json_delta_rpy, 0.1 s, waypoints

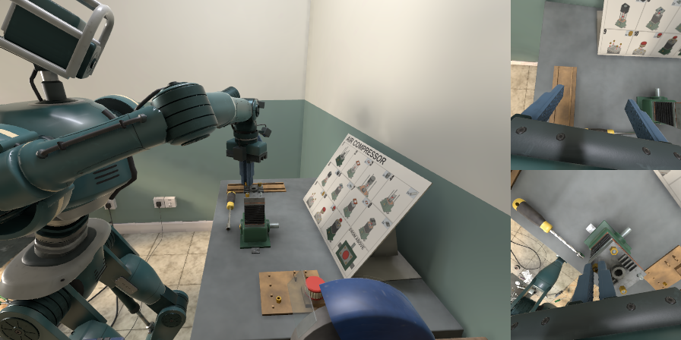R 441 102 177, 0 0 -100, 83 -55 0, 9. L 490 309 212, 49 -9 -87, -18 -98 0, 98. Base. Camera 432 -598 497, 4 92 -38, 100 -5 -1

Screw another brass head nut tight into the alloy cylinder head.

{"right": {"position": {"x": 0.0, "y": -0.1, "z": 0.4}, "rotation": {"roll": -0.3, "pitch": 0.4, "yaw": -29.5}, "grip": 0.06}, "left": {"position": {"x": -0.1, "y": -1.0, "z": 0.7}}}
